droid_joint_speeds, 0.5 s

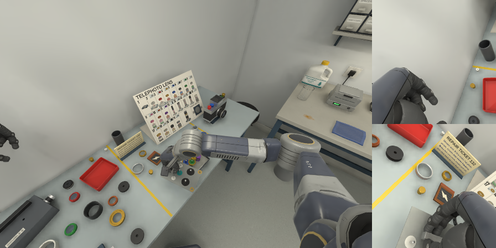R joints 26 67 -95 98 53 -64 30, 429 13 115, -12 -13 -99, 67 72 -17, 7, tips 15 35 124, 23 55 125, 7 58 124, -10 43 56, -22 42 51. L joints 86 69 -49 97 70 -94 -1, 424 479 331, 0 0 -100, -100 -6 0, 15, tips 15 -25 124, 15 -68 125, 6 -43 74, -10 -40 66, -21 -39 60. Torso joints 687. Base. Camera 114 -7 700, 70 -8 -71, -11 -99 0

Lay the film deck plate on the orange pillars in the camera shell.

[0.02, -0.10, 0.09, -0.02, -0.36, -0.35, 0.82, 1.00, 0.000, 0.000, 0.000, 0.000, 0.000, 0.000, 0.000, 0.000, 0.000, 0.000, 0.000, 0.000, 0.000, 0.000, 0.000, 0.00, 0.00, 0.00, 0.00, 0.00, 0.00, 0.00, 0.84, 0.000, 0.000, 0.000, 0.000, 0.000, 0.000, 0.000, 0.000, 0.000, 0.000, 0.000, 0.000, 0.000, 0.000, 0.000, 0.001, 0.000, 0.000, 0.000]
